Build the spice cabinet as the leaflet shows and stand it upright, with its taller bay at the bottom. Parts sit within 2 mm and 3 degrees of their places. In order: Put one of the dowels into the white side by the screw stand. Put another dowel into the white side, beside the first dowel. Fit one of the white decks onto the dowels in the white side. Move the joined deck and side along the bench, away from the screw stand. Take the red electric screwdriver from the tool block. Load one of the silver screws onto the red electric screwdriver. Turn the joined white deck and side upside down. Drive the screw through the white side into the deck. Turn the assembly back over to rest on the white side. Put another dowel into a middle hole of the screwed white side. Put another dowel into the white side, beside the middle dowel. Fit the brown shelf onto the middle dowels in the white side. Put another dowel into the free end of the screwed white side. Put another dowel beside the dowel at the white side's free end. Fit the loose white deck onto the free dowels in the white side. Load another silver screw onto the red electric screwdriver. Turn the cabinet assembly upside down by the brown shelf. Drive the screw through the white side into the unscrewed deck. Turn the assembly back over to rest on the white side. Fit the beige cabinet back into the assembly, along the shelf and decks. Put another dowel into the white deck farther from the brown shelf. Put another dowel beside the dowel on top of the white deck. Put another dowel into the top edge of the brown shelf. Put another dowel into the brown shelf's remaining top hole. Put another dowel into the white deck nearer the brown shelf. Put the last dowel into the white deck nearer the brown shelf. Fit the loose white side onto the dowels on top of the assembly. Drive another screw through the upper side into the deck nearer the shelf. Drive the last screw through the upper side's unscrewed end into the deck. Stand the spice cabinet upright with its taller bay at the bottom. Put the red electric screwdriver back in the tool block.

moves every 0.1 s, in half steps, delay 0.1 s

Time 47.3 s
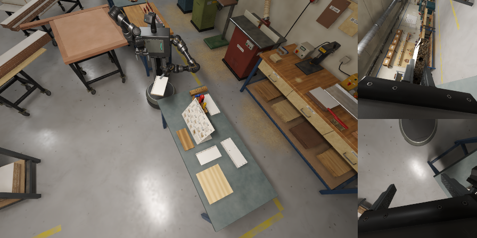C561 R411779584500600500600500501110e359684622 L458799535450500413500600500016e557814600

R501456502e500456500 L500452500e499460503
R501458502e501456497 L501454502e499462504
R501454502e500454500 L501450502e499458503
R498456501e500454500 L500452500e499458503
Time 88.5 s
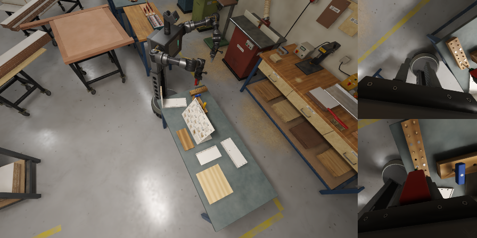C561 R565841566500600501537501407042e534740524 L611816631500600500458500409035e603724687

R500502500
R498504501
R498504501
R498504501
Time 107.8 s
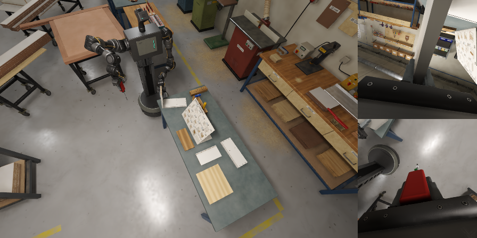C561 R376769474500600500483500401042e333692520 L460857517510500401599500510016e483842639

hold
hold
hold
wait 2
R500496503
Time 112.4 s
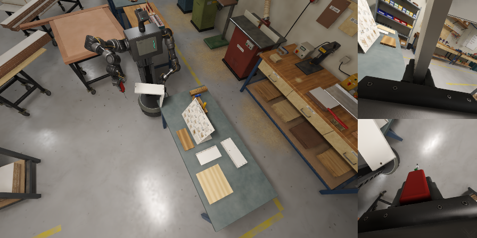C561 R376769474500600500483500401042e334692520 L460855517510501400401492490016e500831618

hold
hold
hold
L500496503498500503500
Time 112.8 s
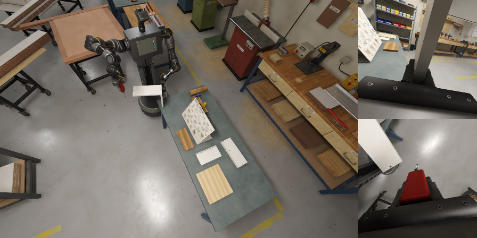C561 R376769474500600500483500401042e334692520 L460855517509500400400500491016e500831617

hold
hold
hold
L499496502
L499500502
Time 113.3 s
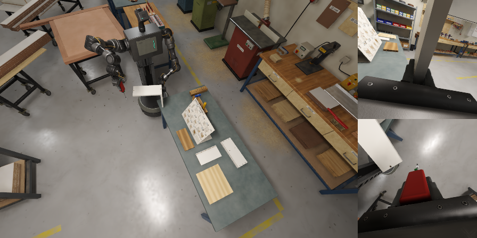C561 R376769474500600500483500401042e334692520 L460855517509500400400500491016e500831617

L499506502
L500508503498498503500
L500508503
L500508503
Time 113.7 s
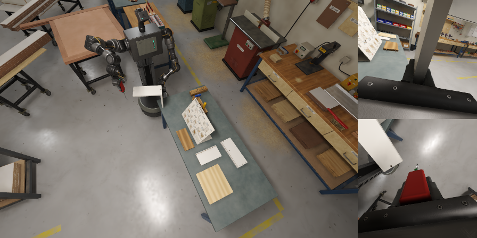C561 R376769474500600500483500401042e334692520 L460857517510500401401501490016e499832617

L500508503498500503500
L500508503
L499508502
L500510503
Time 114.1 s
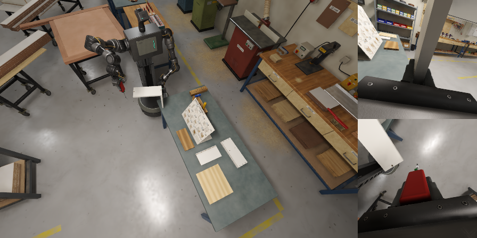C561 R376769474500600500483500401042e333692520 L460859517510500401401501490016e497832618

L499508502
L499508502
L500496503
L500496503
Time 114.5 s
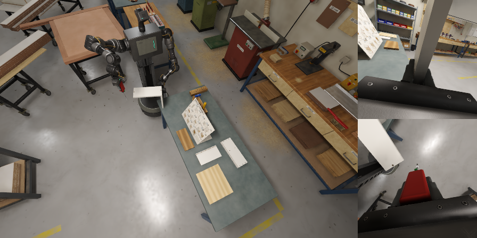C561 R376769475500600500483500401042e333692520 L460860517510500401401501490016e496833618

hold
hold
hold
hold
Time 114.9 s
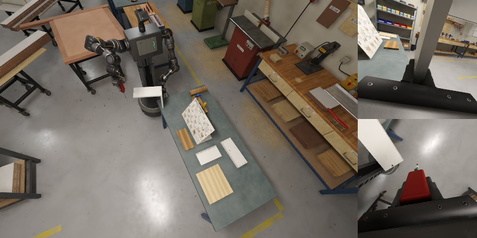C561 R376769474500600500483500401042e334692520 L460860517510500401401501490016e497833618

R527496517500496500500
R556496531500490500500
R581496542500486500500
R590496546500484500500
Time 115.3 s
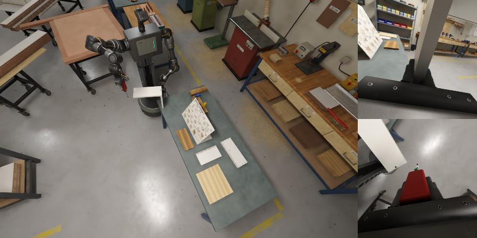C561 R385769479500600500488500401042e338691520 L460860517510500401401501490016e497833618

R591498549500484500500
R588498549500484500500
R586496548500484500500
R587498546500484500500e562488503
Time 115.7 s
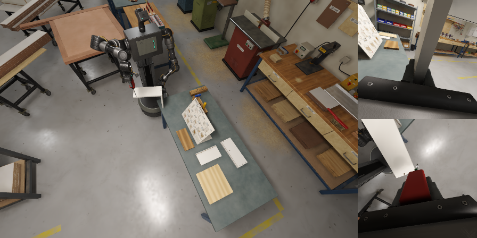C561 R402769488499600500499500400042e349690519 L460860517510500401401501490016e497833618

R589496547498484499500e564488507
R591496549500484497500e567490507
R589496547501484498500e569494508
R589498547500484500500e573494508
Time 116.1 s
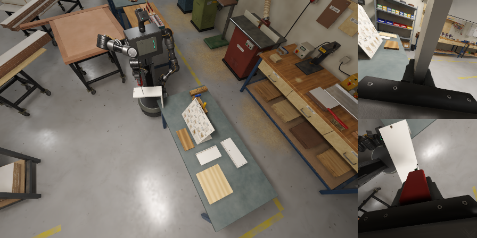C561 R422769498500600500512500401042e362688520 L460860517510500401401501490016e497833618

R588498546500484500500e575496512
R588498546500484500500e575498515
R589498547500484500500e577500519
R589496547498484499500e578500525
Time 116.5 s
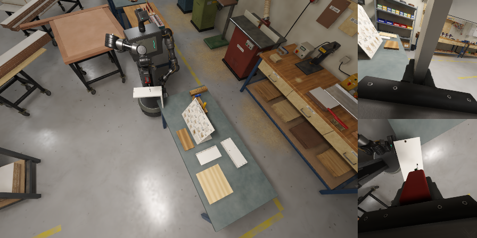C561 R438769506499600500521500402042e377687523 L460860517510500401401501490016e497833618

R589496547500484500500e577502526
R585498547500484500500e578504529
R578502542500486500500e570506529
R567508537500488497500e558510525
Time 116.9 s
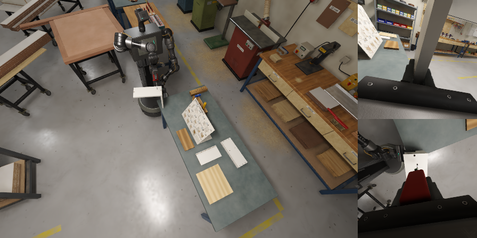C561 R455769515499600500531500405042e393688529 L460860517510500401401501490016e497833618

R541518522e537514510
R516528509
R499520502500500500500
hold
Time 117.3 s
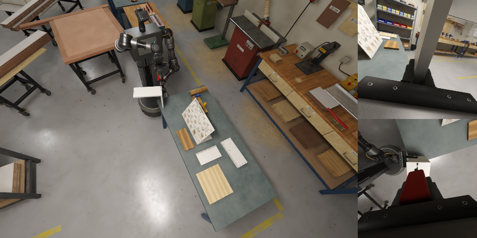C561 R460774517500600500534500406042e398691529 L460860517510500401401501490016e497833618

hold
R500496503
hold
R499498502
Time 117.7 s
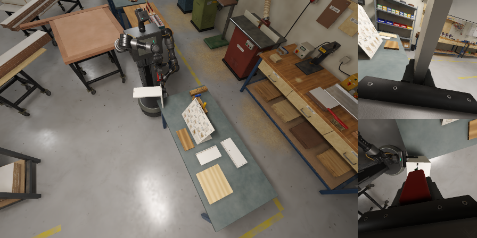C561 R460774517500600500534500406042e398691529 L460860517510500401401501490016e497833618

R494500501
R493502503
R496506502
R499508504
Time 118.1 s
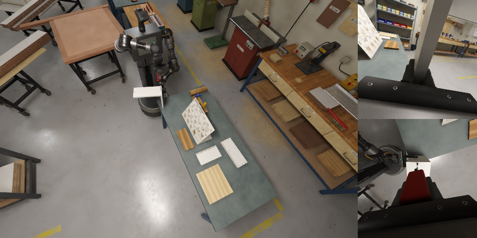C561 R459775517500600500534500406042e398691529 L460860517510500401401501490016e497833618

R500510503
R500508503
R499508502
R499508502
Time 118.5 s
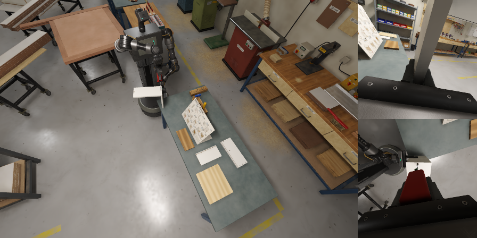C561 R460778517500600500534500406042e398693528 L460860517510500401401501490016e497833618

R499510502
R499510502
R499510502
R499510502
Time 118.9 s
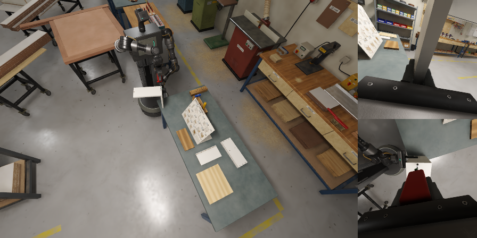C561 R460780517500600500534500406042e398694526 L460860517510500401401501490016e497833618

R500510503
R500508503
R500508503
R499510502
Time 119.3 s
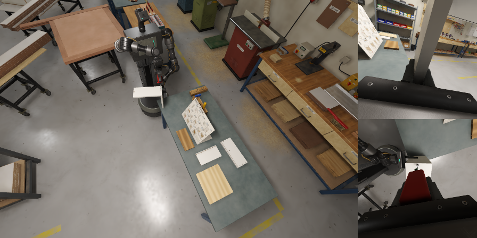C561 R460782517500600500534500406042e398695526 L460860517510500401401501490016e497833618

R499496502
hold
hold
hold
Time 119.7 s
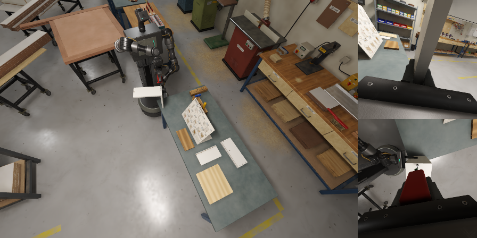C561 R460782517500600500534500406042e398695526 L460860517510500401401501490016e497833618

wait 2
R499498502
R499502502
R499508502
R499512502
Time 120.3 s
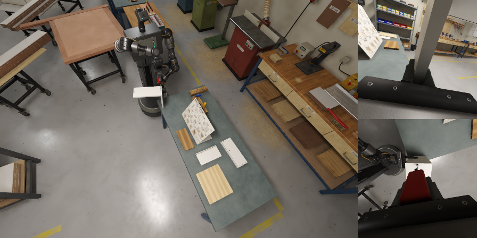C561 R460782517500600500534500406042e398695526 L460860517510500401401501490016e497833618

R499514502
hold
hold
hold
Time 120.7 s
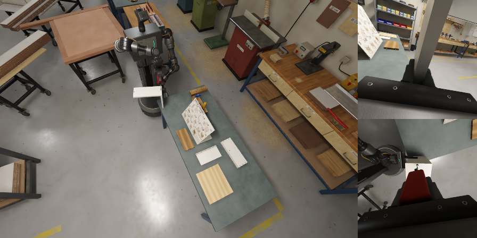C561 R460782518500600500535500406042e398696526 L460860517510500400401501490016e497833618

hold
R500514500
hold
hold
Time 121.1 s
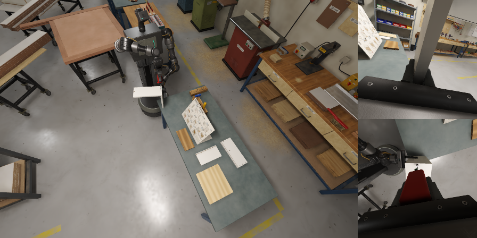C561 R460783518500600500535500406042e399696526 L460860517510500400400501490016e497833618

R500512500
R500512500
R497512500
R497512500
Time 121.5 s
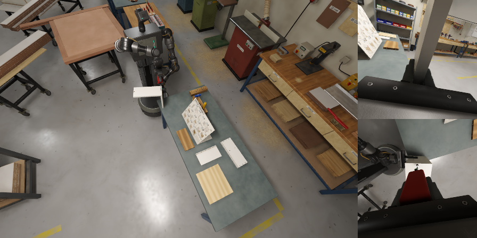C561 R460783518500600500535500406042e399696525 L460860517509499400400501491016e497833618

R500512500
R500512500
R500512500
R500512500
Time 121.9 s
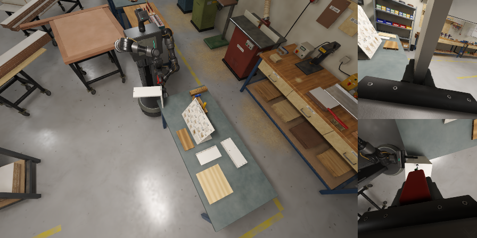C561 R460784518500600499536500407042e399696525 L460860517509499400400501491016e497833618

hold
R500512500
R500512500
R500512500
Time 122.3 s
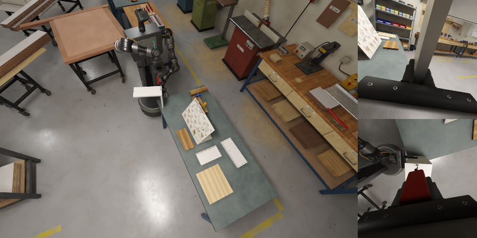C561 R460785518500600499536500407042e399697525 L460860517509499400400501491016e497833618

hold
R498512499
R498512499
hold
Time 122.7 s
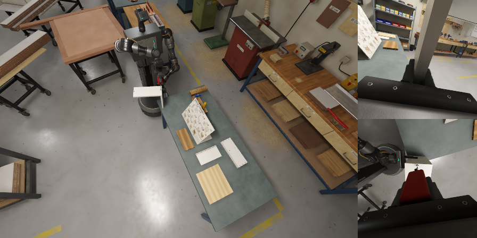C561 R460785518500600500536500407042e399697525 L460860517509499400400501491016e497833618

R500512500
R500512500
R500512500
R498512499
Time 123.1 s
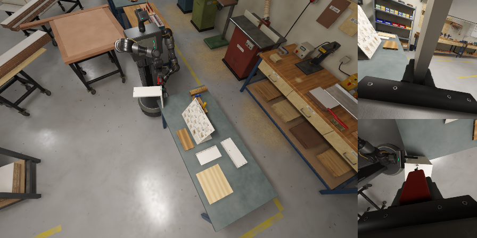C561 R460786518500600499537500407042e399697525 L460860517508499400400501492016e498833618

R498512499
R498512499
hold
R500512500
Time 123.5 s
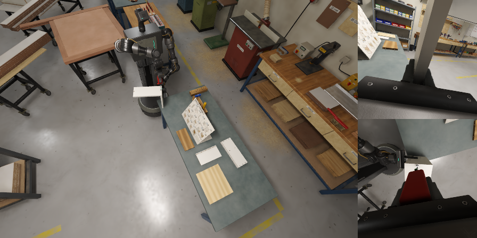C561 R460786518500600500537500407042e399698524 L460860517508499400400501492016e498832618

R500512500
R500512500
R498512499
R498514499
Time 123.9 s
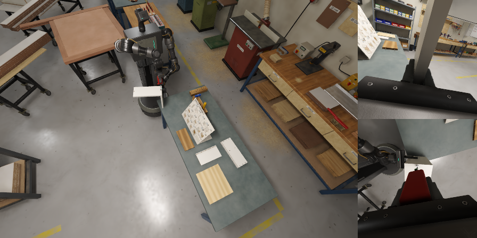C561 R460787518500600499537500407042e399698524 L460860517508499400400501492016e498832618

hold
hold
R500512500
R500512500
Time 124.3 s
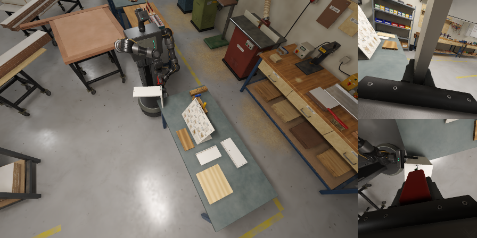C561 R460788518500600500537500407042e399698524 L460860517508499400400501492016e498832618

R498514499
hold
hold
R498512499
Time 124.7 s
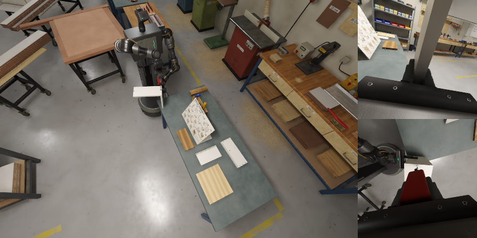C561 R460788518500600499537500407042e399699524 L460860517508499400400501492016e498832618

R500514500
hold
hold
R498512499
